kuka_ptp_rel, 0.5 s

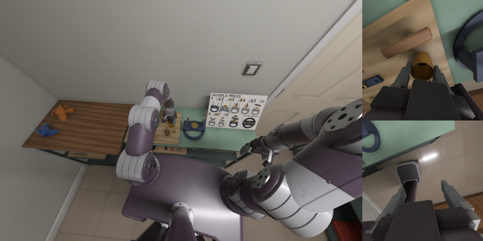R joints 28 -3 25 135 0 24 -28, 258 -293 332, 0 0 -100, 0 -100 0, 94. L joints 4 65 21 74 0 21 -29, 490 215 74, -1 0 -100, -43 -90 1, 55. Torso joints 871. Camera 9 15 932, 51 12 -85, 23 -97 0

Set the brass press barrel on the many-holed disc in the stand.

R: PTP_REL {A1 0.14, A2 -0.07, A3 0.02, A4 0.09, A5 0.05, A6 -0.06, A7 -0.19}
L: PTP_REL {A1 -0.12, A2 -4.02, A3 0.31, A4 2.92, A5 -0.13, A6 0.84, A7 -0.26}
L: GRIP(46.7)
